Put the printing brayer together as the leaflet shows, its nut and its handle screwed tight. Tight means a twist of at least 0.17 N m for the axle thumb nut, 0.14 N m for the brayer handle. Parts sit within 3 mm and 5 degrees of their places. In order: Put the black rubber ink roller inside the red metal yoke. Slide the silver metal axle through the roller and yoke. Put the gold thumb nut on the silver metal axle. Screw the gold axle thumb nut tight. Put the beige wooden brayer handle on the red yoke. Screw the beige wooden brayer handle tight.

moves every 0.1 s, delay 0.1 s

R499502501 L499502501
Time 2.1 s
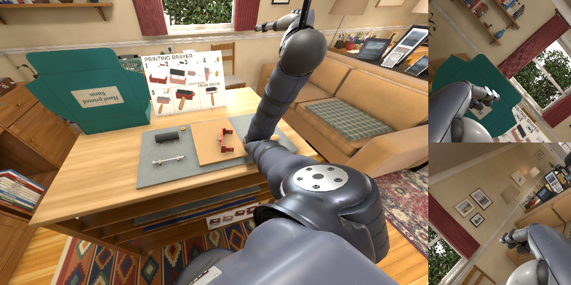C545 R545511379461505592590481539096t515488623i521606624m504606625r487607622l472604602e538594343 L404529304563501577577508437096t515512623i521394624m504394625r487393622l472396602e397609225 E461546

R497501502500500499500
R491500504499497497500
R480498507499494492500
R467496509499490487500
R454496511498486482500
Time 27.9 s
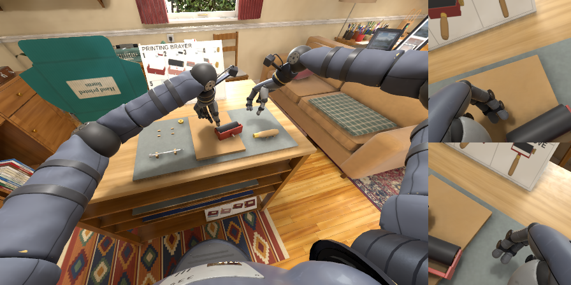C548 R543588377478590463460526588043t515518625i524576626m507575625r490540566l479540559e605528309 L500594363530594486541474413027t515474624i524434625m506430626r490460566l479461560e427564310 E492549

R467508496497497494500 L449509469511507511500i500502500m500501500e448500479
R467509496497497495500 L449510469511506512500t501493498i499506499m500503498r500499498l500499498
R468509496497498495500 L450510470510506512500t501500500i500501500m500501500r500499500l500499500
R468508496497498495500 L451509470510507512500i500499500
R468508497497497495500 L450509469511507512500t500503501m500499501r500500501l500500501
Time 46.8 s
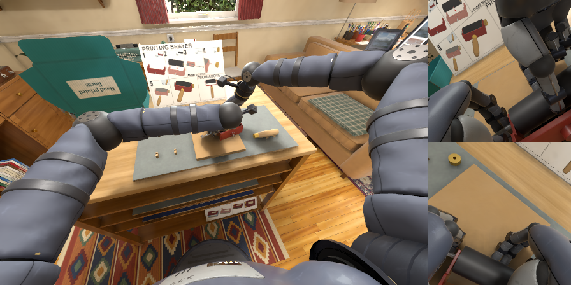C548 R516602368496589455459539582033t515523624i523571625m507571625r490543558l478541552e586528320 L499603357493599512545514412005t515462624i523443625m507443625r490458557l478459552e435557312 E492549

hold
Lm500499500r500501501l500501501
L498502500t500507500i500494500m500493500r500500503l501502503
L494502498t500508501i500493501m500493501r500500504l500501503
L491502497r500501503
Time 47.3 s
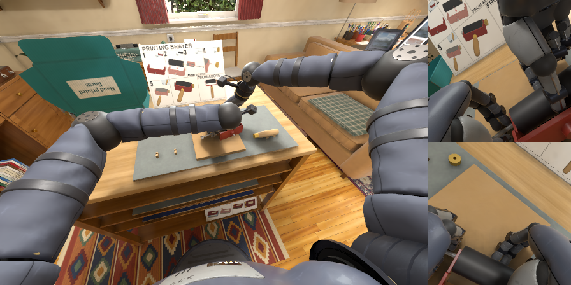C548 R516602368496589455459539582033t515523624i523571625m507571625r490543558l478541552e586528320 L499603357493599512545514412013t515467624i523439625m507438624r490458559l478460554e434557312 E492549

L490501497t500504500r500500502l500500502
L487501495t500502500r500500502
L482502492r500500502l501500502
L476502488r500500502e476495495
L471501486r500500502l500500502e472492493
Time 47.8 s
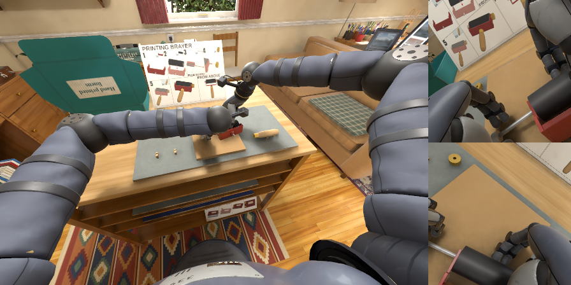C548 R516601368496589455459539582033t515523624i523571625m507571625r490543558l478541552e586528320 L491603353494599512545514412023t515472624i523435626m507435625r490459563l478460557e427558311 E492549

L477501489e478490494
L489502495r500501501
Lr500501501
Ll501501501
hold
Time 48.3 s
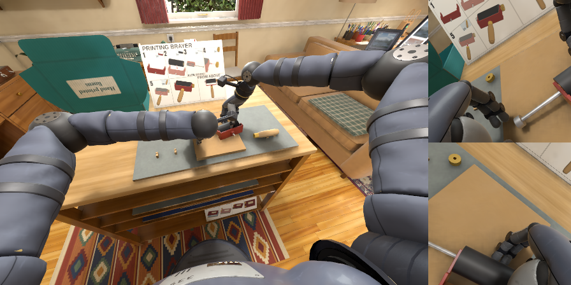C548 R516601368496589455459539582033t515523624i523571625m507571625r490543558l478541552e586528320 L483603349494599512545514412023t515472624i523435626m507435625r490459565l478460559e418555309 E492549

Rt500511498i500494499m500494499 L500502501500500499500
Rt501522495i500489498m499490497r500500501 L501503497502501496500
Rt503533489i499483496m499484495 L502505493504501492500
Rt503534488i498483495m499484494r500500499l501500499 L502506492505501490500
Rt503531489 L502506492505501490500
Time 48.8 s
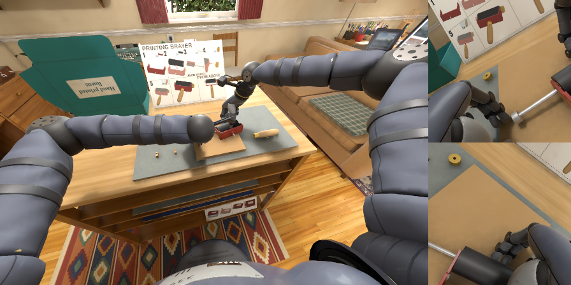C548 R516601368496589455459539582031t514524624i524570626m506571625r490543558l478541552e586528320 L484603347502599516545514412023t515472624i523435626m507435625r490460566l479461560e415557308 E492549

Rt503529491i498485496m500485495l500500499 L501504495503501494500
Rt503527491i498486496m500487495r500501499
Rt503525493i499488497m500488496
Rt503522493i499489497m499489496 Lt500502501
R500501502499501501500t502520495i499490498m499490497 Lt500503501
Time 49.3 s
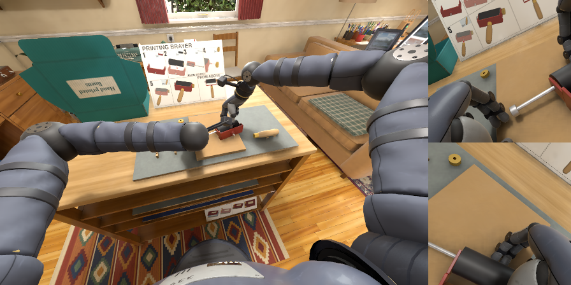C548 R516601368496589455459539582031t514524624i524569625m507570625r490543556l478541551e586528320 L485604345509598520545514412021t515470624i523435626m507435625r490460566l479461560e411560306 E492549

R500501503498501503500t502519495i499491498m499491497 L501502502
R501500504498501505500 L505502503t500504501
L517501510
R501501502499501501500 L529500517e529497511
Ri499490498 L535500519e536495512
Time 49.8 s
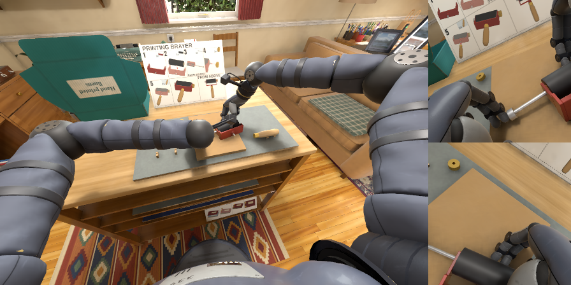C548 R516601368491588453458539582031t514524624i524570626m506570625r490543556l478541551e588530320 L490604348509598520545514412023t514473625i523435626m507435625r490460566l479461560e415560307 E492549

L533499518
L520499511t500499500
R496500500t505520495m500490497 Lt500498499i502497500
R493501498499499501500 L500500500
R493501498t509519496 L495500498i503495501
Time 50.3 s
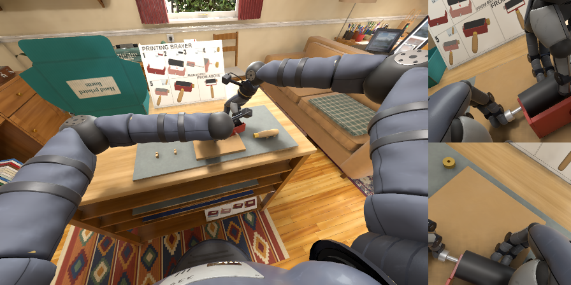C548 R517601369491588453459539582031t511524624i524569626m506571625r490543556l478541551e588530320 L500603353508598519546514412022t515472625i521437625m507435625r490460566l479461560e427559311 E492549

L496500499i503495501
Li503496501
Li503496501
Rt506518495i498492498m500491497
hold
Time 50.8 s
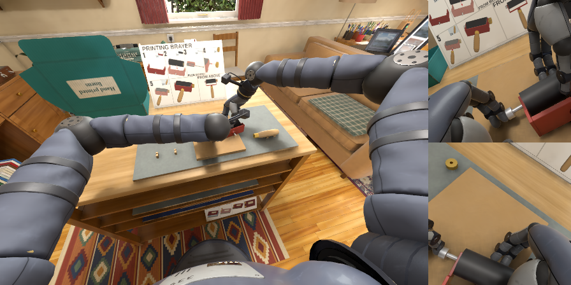C548 R517601369490588453458540582031t513524625i524569626m506570625r490543556l478541551e588530320 L498603352508598520546514412023t515472624i524434625m507435625r490460566l479461560e425560311 E492549

Rm500492498
Rt507519495i499491498m500491497 Li502498500
Rt507521494i499489497m500490496 L500501501
Rt507522494 L497501500500502499500
L494501499
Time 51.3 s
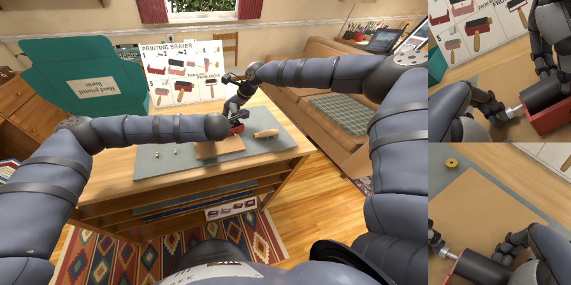C548 R517601368490588453458540582031t514524624i523569625m506570625r490543556l478541551e588530320 L497603352508598520546514412023t515472624i524433625m507435625r490460566l479461560e425560311 E492549

Rt506523494m500490497 L492501498500502500500
L494501499i501500500
Li500501500
Rt503522494i499488497 Li498502500
hold
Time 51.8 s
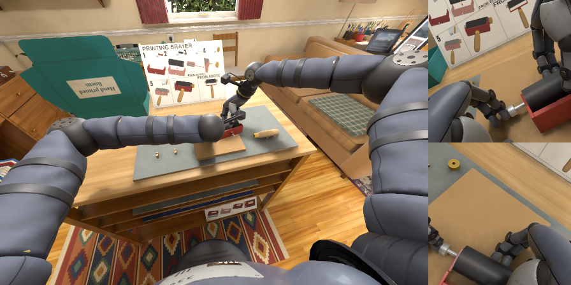C548 R516601368490587452458540582031t517524625i524570626m506570625r490543556l478541551e587530320 L495603351509598520544514411023t515472624i526433625m507435625r490460566l479461560e421560310 E492549

Rt502521494
R500502502499499502500 L498501502500502500500
R500504503498498504500 L496501503500503500500
R500504503498498504500t501520494i498489497m500491497 L497502503500502500500
hold
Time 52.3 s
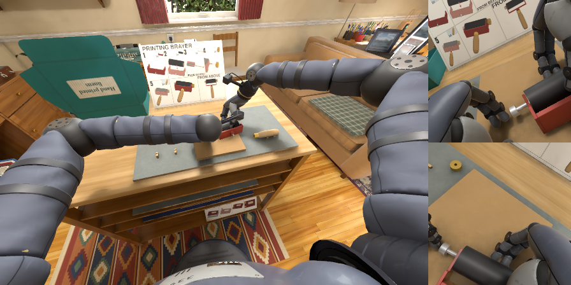C548 R516602368488586451455539580031t517524625i524570625m506570625r490543556l478541551e588532320 L494603352509598519542514410023t515472624i524434625m507435625r490460566l479461560e420559309 E492549

R500502502500500500500
Rt501522494i498488497m500491497
L500501502
L508501506
L520501510e519495506
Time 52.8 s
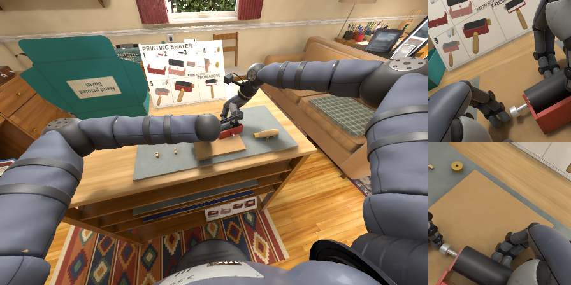C548 R516602368487586451454539580031t516524624i523570625m506570625r490543556l478541551e589533320 L495603352510598520541514410023t515472624i524434625m507435625r490460566l479461560e420560309 E492549

L519502509500501500500
hold
Rt501521494i499489497r499500499 L499501501
Rt501523493i499488497m500490496 L493502498
L493502498i501499500
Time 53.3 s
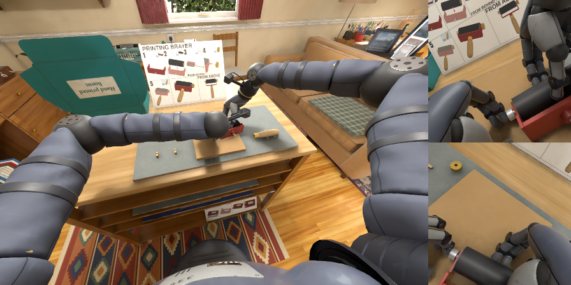C548 R516601369487586451455539580031t515524624i523570625m506570625r490543556l478541551e589533320 L499603354510598520541514410022t515472624i523435625m507435625r490460566l479461560e425559311 E492549

hold
hold
Rt501524493
hold
hold
hold
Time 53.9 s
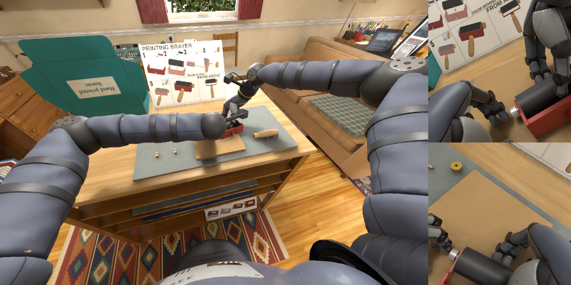C548 R516601369487586451454539580031t515524624i523570625m506570625r489543556l478541551e588533320 L498603353510598520541514410023t515472624i524434625m507435625r490460566l479461560e423559310 E492549

L499502502
hold
hold
hold
R499500502
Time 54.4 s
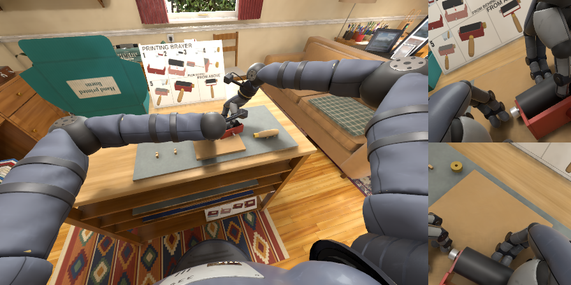C548 R516601369487586451454539580031t515524624i523570625m506570625r489543556l478541551e588533320 L498603354510598520541514410023t515472624i524434625m507435625r490460566l479461560e423559310 E492549

R499499502500500499500
L504502502500498500500
R499500501 L508502503500497500500
R500501501 L507501503
R500502502 L503501502
